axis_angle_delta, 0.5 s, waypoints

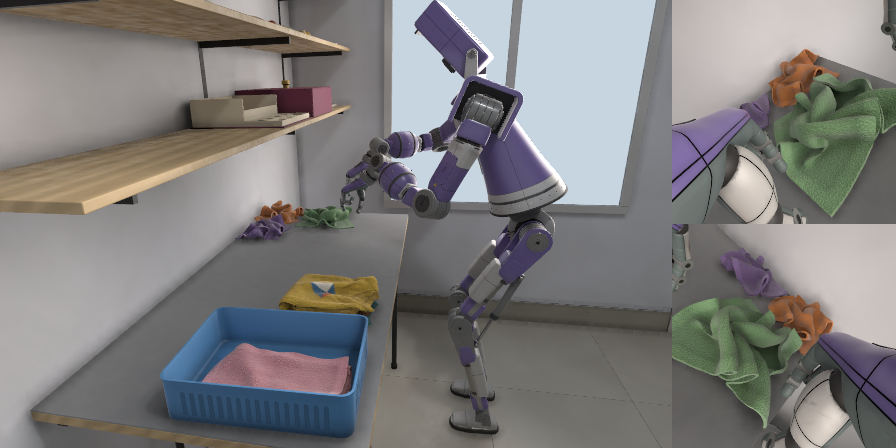R 537 -226 95, 1 1 -100, 94 35 1, 26, tips 15 19 124, 15 75 125, 6 44 74, -10 40 66. L 510 -21 83, 10 -1 -100, -100 1 -10, 26, tips 15 -18 124, 15 -75 126, 6 -43 75, -10 -40 66. Base. Camera 125 1561 569, 26 -91 -32, -96 -26 -3

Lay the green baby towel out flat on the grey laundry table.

right position: 2.1 0.6 -1.1; rotation: -0.33 0.22 -0.92 2.6; gripper: 2.6; thumb: 0.0 0.0 0.0; index: 0.0 0.0 0.0; middle: 0.0 0.0 0.0; ring: 0.0 0.0 -0.1
left position: 0.7 -1.3 -0.5; rotation: 0.09 0.98 0.16 5.8; gripper: 2.6; thumb: 0.0 0.0 0.0; index: 0.0 0.0 0.0; middle: 0.0 0.0 0.0; ring: 0.0 -0.1 -0.1
base: 0.0 0.0 0.0
